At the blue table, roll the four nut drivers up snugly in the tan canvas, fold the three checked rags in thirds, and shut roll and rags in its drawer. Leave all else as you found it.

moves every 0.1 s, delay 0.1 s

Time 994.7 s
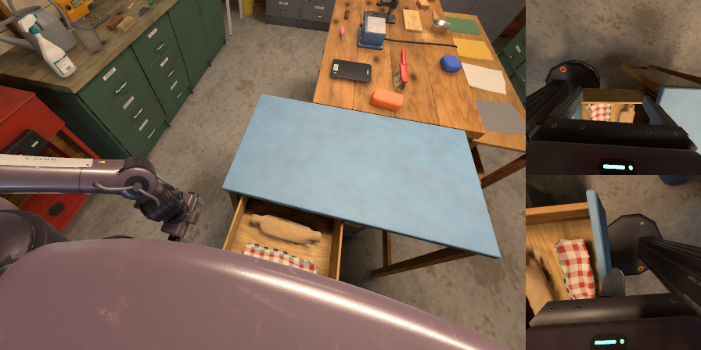C558 R532695251501600500473500404000e597606199 L449661307504599513526486595110e383552287

R504500512503501500500
R505500516504501499500
R506500517504500499500
R506500518505500499500
R506500519506501499500
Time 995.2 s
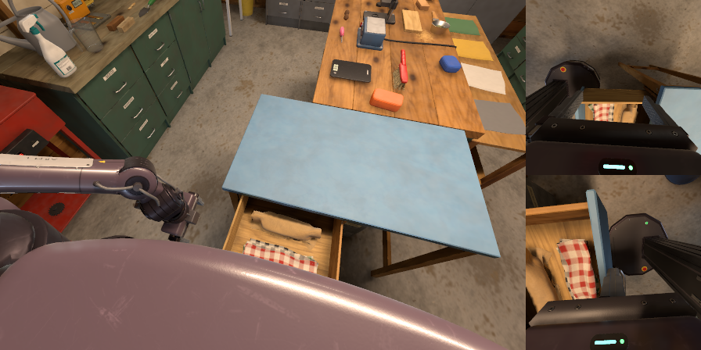C558 R533695255501600503473504404000e597607202 L449661308504599513526486595110e383552287

R506500520506501499500
R507500521506500499500
R507500522507500498500
R507500524507501498500
R507500524507501499500
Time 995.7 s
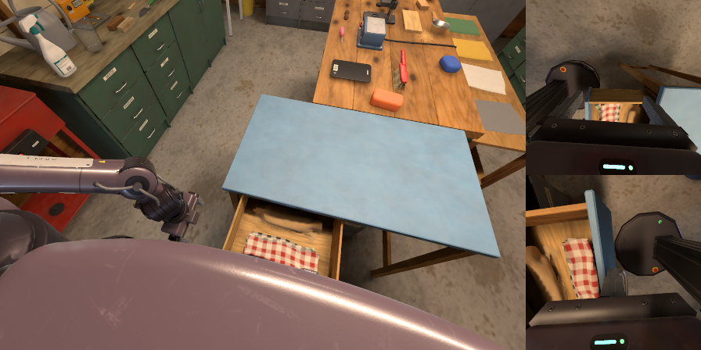C558 R535695264504599512473513404000e601607208 L449661308504599513526486595110e383552288

R508500525508500499500
R508499525508500498500
R508499525508501498500
R508499525508501498500
R508499526508500498500
